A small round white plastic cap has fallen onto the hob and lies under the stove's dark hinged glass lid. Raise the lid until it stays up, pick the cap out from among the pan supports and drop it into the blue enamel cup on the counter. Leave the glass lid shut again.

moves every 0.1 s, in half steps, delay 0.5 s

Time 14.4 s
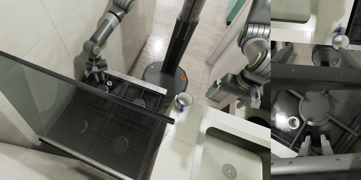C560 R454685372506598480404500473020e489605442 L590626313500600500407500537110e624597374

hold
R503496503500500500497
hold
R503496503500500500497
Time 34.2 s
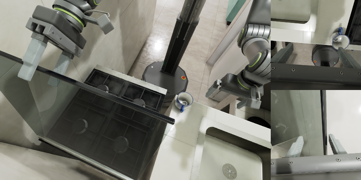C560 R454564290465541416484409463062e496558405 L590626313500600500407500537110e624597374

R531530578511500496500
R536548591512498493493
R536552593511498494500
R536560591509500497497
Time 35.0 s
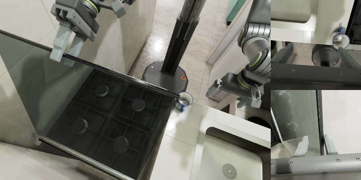C560 R462569310468547418482412457037e494584418 L591626314500600500407500537110e624597374

R531574580500500500500
R532578576
R531580572498500501500
R528582566496498501500
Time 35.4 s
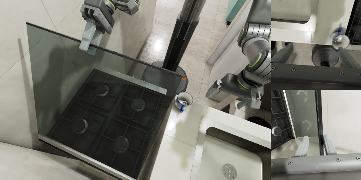C560 R471583332469549419482413454034e497603432 L590626313500600500407500537110e624597374

R525586563
R525588561498500501500
R523592558498500501500
R521590552496500501500
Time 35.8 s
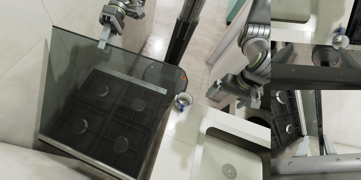C560 R477601349469549418482413455034e507619450 L590626313500600500407500537110e624597374

R520594548
R518596544
R516598539
R514600533500502500500
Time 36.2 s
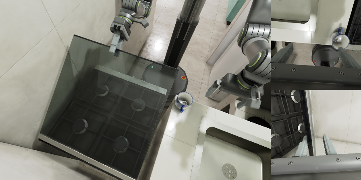C560 R482618360469547417483412456034e520629469 L590626313500600500407500537110e624597374

R510600528
R509592524
R506572517503500501500
R504552511
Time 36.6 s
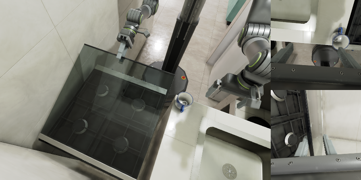C560 R486642371469546417483411457034e531631484 L590626313500600500407500537110e624597374

R502534506502500499500
R502524506
R501516504
R501514504
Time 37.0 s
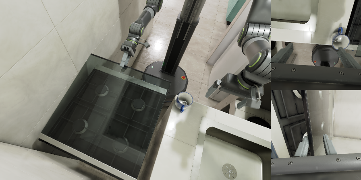C560 R488663376468546417483411457034e535632489 L590626313500600500407500537110e624597374

R501512502
R501512502502500499500
R501514502
R501516504
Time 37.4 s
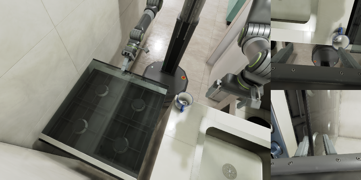C560 R489669377468547418483412456034e535632489 L590626313500600500407500537110e624597374

R501518504
R501518504502500499500
R501510504
hold
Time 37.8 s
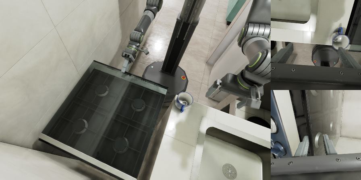C560 R489672377468548418482412455034e534632488 L590626313500600500407500537110e624597374

R501500502
hold
R502496506
R506490517
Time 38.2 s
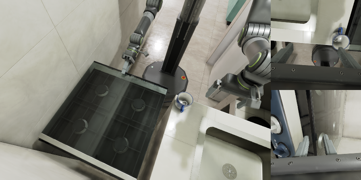C560 R489676377468549419482413455034e534632488 L590626313500600500407500537110e624597374

R510482526
R514474533
R516466537500500500517
R512452534
R510438526500500500540
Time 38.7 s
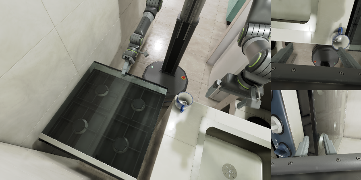C560 R489676378468549419482413455034e535632489 L590627313500600500407500537110e624597374

R505424515498500501540
R502418506498500501540
R501426502500500500534
R500440500
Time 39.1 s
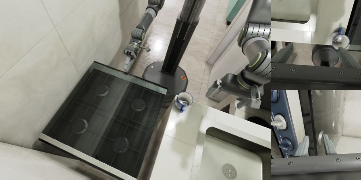C560 R492668385468549419482413455034e540631496 L591626313500600500407500537110e624597374

R500458500
R500474500
hold
hold
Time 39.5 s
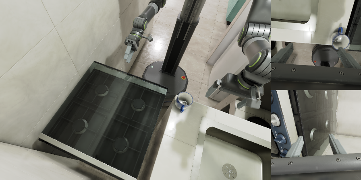C560 R493653387468549419482413455077e542631498 L591626313500600500407500537110e624597374

hold
hold
hold
R499500498
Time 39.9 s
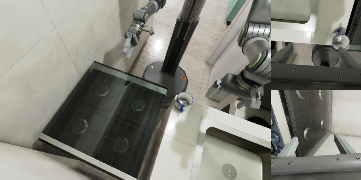C560 R493645387468549419482413455089e541631497 L590626313500600500407500537110e624597374

hold
hold
hold
R501498502
hold
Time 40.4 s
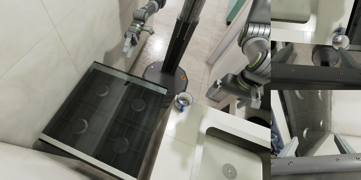C560 R493646387468549419482413455089e541631497 L590626313500600500407500537110e624597374

hold
hold
hold
hold
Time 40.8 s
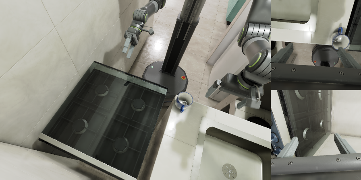C560 R492646386468549419482413455089e541631497 L590626313500600500407500537110e624597374

hold
hold
hold
hold
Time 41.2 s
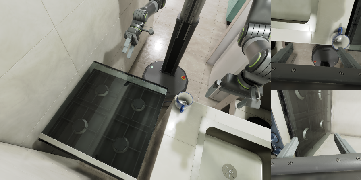C560 R492646386468549419482413455089e541631497 L590626313500600500407500537110e624597374

done
